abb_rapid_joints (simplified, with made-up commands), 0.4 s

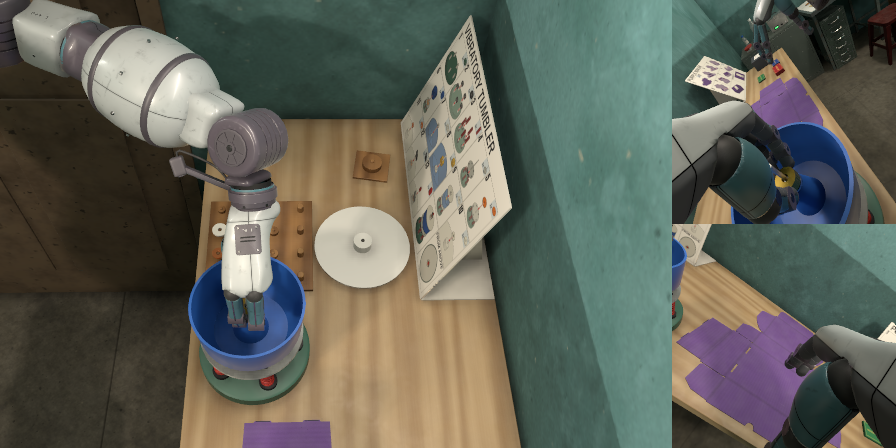R joints 54 42 -37 137 30 -104 55, 563 -148 207, 0 -1 -100, 100 0 0, 119, tips 21 -14 152, 30 130 154, 6 130 154. L joints 93 55 -77 94 112 -65 -59, 698 214 183, 2 -4 -100, -1 100 -4, 21, tips 22 -38 153, 33 -81 155, 9 -76 154. Torso joints 496. Base. Camera 756 -258 1098, 7 55 -83, 100 -8 3
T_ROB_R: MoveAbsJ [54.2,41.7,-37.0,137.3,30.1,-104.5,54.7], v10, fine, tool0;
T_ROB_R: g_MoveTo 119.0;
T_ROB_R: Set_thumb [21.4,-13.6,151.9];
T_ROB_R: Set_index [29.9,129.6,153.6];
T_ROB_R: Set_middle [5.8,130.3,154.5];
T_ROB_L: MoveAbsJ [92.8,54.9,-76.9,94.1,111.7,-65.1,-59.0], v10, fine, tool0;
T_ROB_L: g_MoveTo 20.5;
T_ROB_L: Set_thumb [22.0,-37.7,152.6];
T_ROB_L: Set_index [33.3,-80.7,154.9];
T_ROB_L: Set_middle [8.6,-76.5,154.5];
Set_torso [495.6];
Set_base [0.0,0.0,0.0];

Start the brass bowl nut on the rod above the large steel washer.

T_ROB_R: MoveAbsJ [54.0,41.7,-36.9,137.4,30.2,-104.3,54.7], v10, fine, tool0;
T_ROB_R: Set_thumb [21.2,-13.5,151.9];
T_ROB_R: Set_index [30.0,129.5,153.6];
T_ROB_R: Set_middle [5.7,130.2,154.5];
T_ROB_L: MoveAbsJ [95.8,42.1,-78.2,78.4,117.2,-96.6,-100.4], v200, fine, tool0;
T_ROB_L: g_MoveTo 5.6;
T_ROB_L: Set_thumb [23.1,-52.6,148.6];
T_ROB_L: Set_index [32.3,-66.7,150.9];
T_ROB_L: Set_middle [8.3,-70.3,151.4];
Set_base [0.0,0.1,0.0];
